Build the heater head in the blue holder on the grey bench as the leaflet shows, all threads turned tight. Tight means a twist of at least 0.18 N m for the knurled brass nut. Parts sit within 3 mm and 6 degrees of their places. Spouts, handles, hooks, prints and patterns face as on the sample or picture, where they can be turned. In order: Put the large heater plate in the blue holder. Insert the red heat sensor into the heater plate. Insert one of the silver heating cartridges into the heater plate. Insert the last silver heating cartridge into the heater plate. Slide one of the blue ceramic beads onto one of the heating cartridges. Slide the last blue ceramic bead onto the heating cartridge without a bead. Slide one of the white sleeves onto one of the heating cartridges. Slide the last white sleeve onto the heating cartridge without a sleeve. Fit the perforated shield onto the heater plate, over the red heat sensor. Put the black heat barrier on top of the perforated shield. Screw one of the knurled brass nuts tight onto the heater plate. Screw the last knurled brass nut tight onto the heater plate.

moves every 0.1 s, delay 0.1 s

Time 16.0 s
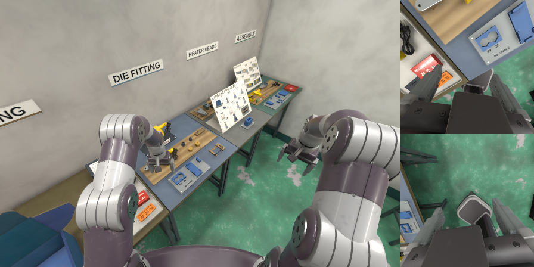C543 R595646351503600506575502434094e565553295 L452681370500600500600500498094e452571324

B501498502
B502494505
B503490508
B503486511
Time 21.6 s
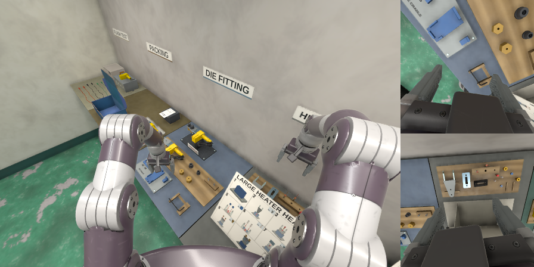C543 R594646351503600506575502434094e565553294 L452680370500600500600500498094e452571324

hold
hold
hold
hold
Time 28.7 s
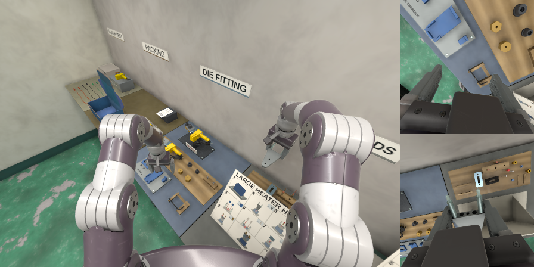C544 R582642366508599507567500426060e557555298 L452681369500600500600500498094e451570322

B471537448
B467542440
B464547434
B461550429
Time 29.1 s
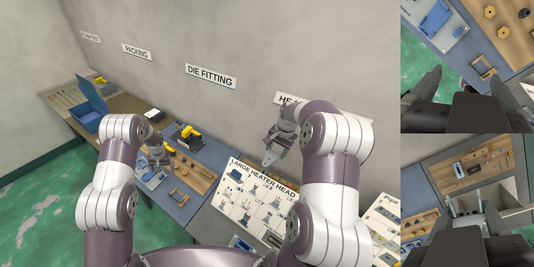C544 R582642367508599507567500426060e557555297 L452681370500600500600500498094e451571323

B461551427
B460553426
B459555424
B460553426
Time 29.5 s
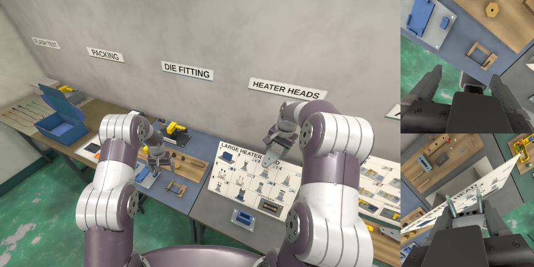C543 R582642367508599507567500426060e557555298 L452681370500600500600500498094e451571323

B461550429
B463548432
B467543439
B469540444
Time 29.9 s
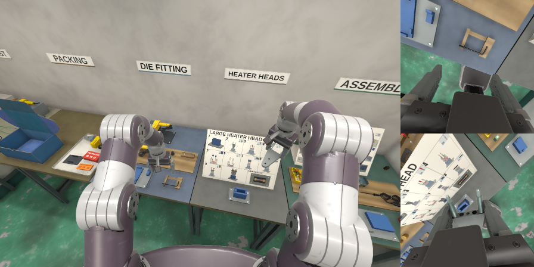C543 R582642368509599508567500426060e559555300 L452680371500600500600500498094e452571325

B473533453
B478527461
B484520471
B490513482
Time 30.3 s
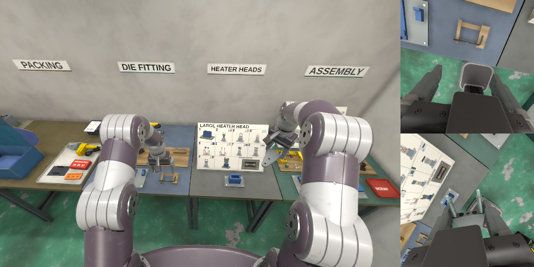C543 R582642368509599508567500426060e560555302 L453681371500600500600500498094e453571325

B496505492
hold
hold
hold
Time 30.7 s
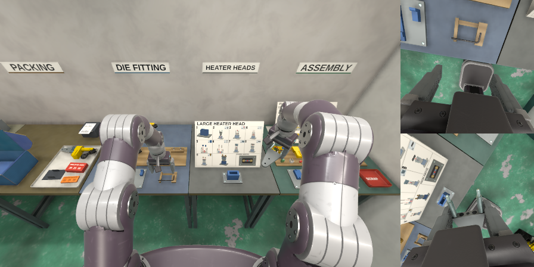C543 R582642367509599507567500426060e560555302 L452681370500600500600500498094e453571324

hold
hold
hold
hold
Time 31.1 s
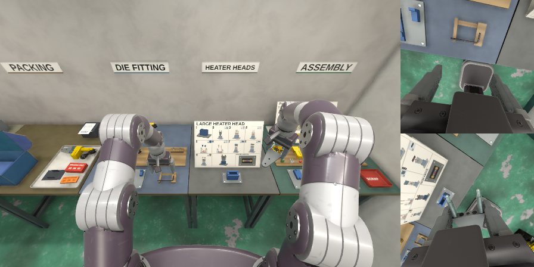C543 R582642367509599507567500426060e560555302 L452680370500600500600500498094e453571324

hold
hold
R498502500502499500500 L503500499501502499500
R495508502504497500500 L507501499503505498500
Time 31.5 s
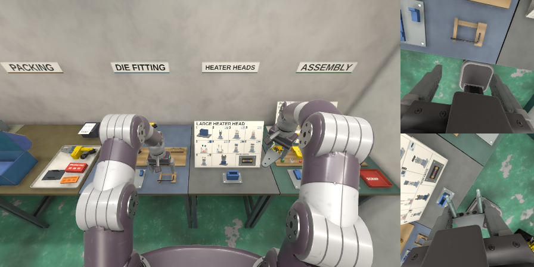C543 R582642367509599508567500426060e559555302 L452681370500600500600500497094e452571324

R491516507507495500500 L513503500505508497500
R488523511511493500500 L519504501506512495500
R486527513514492499500 L524505502507514494500
R485529513515492498500 L525505502508515493500
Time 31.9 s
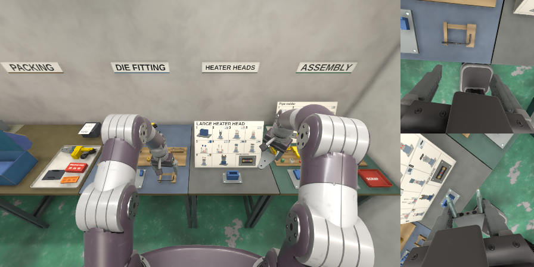C543 R578651371508597521573509432060e558557302 L460682371507600507598495482094e455571323

R485528512515491497500 L526505501508516493500
R486525512515490496500 L526505501508516493500
R487524511515490495500 L526506502508516493500
R488521510514491495500 L526505502509516493500
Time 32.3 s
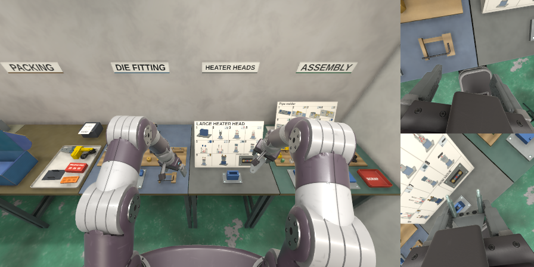C543 R573664377510589544582518446060e557562305 L471685372519597516590489458094e457573323

R486519510514491494500 L527505501509516493500
R485518509515491494500 L527505501508516493500
R484516507515491494500 L527504501508516492500
R484515507514491494500 L527504500508516492500
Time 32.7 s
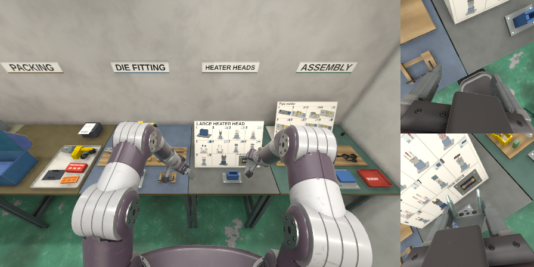C543 R567673382511577563590519461060e555571309 L483688373533592521576487436094e460578322

R485513506514492493500 L526504500508516493500
R484511505515492493500e494527507 L527505500509516493500e502510501
R483508504515492494500 L527505500509516492500
R483507503515493494500 L527504500508516492500
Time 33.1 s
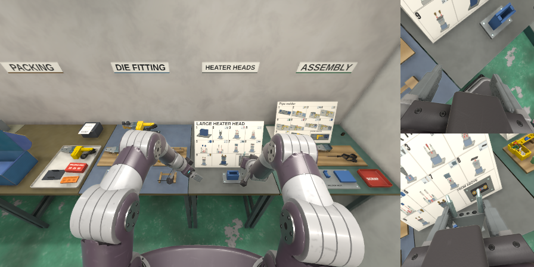C543 R561678385510560579596515477060e552580313 L495690373548585522556490418094e462584323

R483505502515493493500 L526504500508516493500
R483503501515493493500 L526504499508515493500
R482501499516494494500 L525504499508515493500
R482499498516494494500 L522503499507514494500
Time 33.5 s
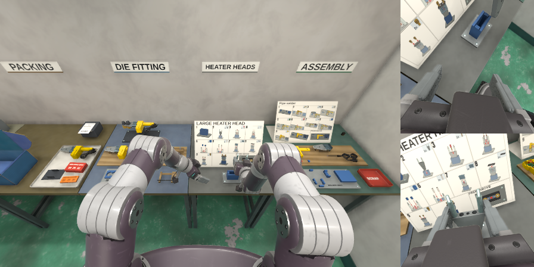C543 R554681386506539592599509489060e548592316 L507692373561577518534495406094e465592324

R484498497514495494500 L516502499505510495500
R486498496512496495500 L509501499503506497500
R490497496509497497500 L504500499
R493497497506498498500 L501499498
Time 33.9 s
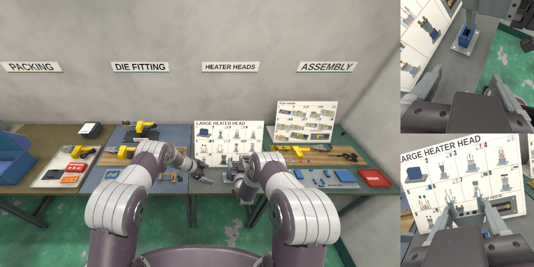C543 R547680385503520598600501497060e546601317 L513694373567573515521500402094e466595325

R497498498503499499500 L500499498500500499500
R499499498
hold
hold
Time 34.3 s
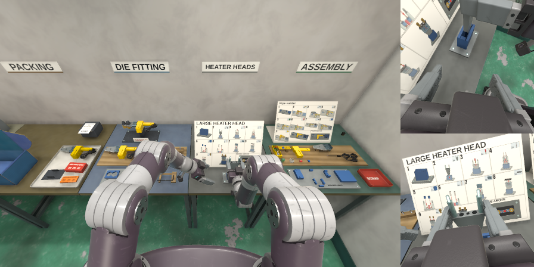C543 R546680385501516599600500499060e545602317 L513694373568572514521500402094e466596325

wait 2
L499498498
R500499499501500500500
hold
L500499499
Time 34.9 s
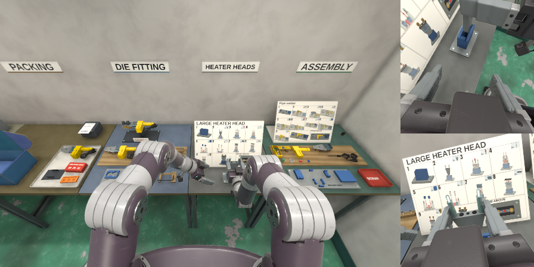C543 R546680385501516599600500499060e545603317 L513693373568572514521500402094e465595325

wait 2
R502501499
R505503500500500501500
R506506501
R505508500
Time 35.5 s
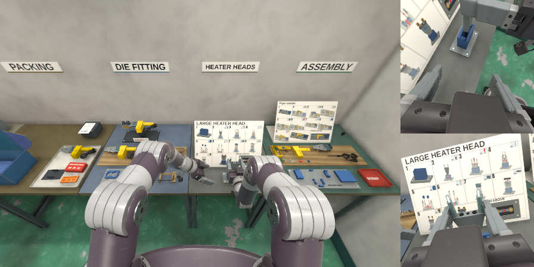C543 R548681386501516599600501499060e547605318 L513693373568572514521500402094e466595325

R503509499
R500511499
R499516499
R499519499
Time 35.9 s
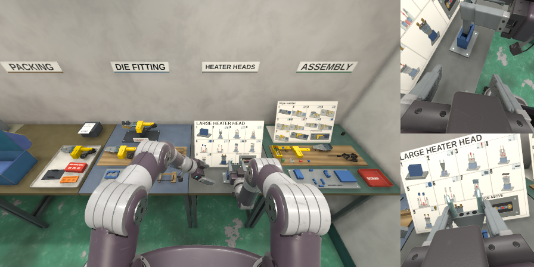C543 R549687386501516599600501498060e548611319 L513693373568572515521500402094e465595325

R500517499
R500513499
R500510499
R499507499
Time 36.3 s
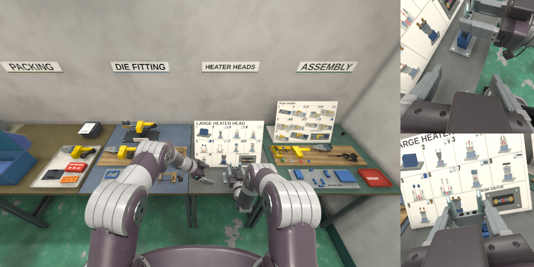C543 R549694386501515599600501498060e548618320 L513693373568572515521500402094e465595325

hold
hold
hold
R500499499499499500522 L500496493500502500500
